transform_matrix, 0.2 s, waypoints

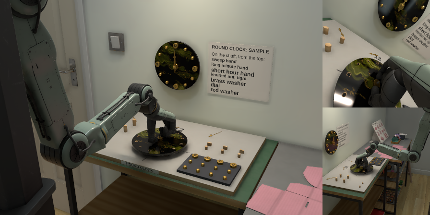R 591 -174 892, 0 0 -100, 90 -43 0, 13, tips 22 33 129, 23 79 131, 8 52 89, -14 49 79. Base. Camera -572 -467 1517, 90 22 -38, 23 -97 -2
matrix: 0.431 0.903 -0.004 0.591 0.903 -0.431 0.001 -0.174 -0.001 -0.004 -1.000 0.892; gripper: 0.013; thumb: 0.022 0.033 0.129; index: 0.023 0.079 0.131; middle: 0.008 0.052 0.089; ring: -0.014 0.049 0.079
base: 0.000 0.000 0.000

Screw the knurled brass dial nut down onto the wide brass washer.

matrix: 0.199 0.980 -0.004 0.592 0.980 -0.199 0.000 -0.175 -0.001 -0.004 -1.000 0.892; gripper: 0.014
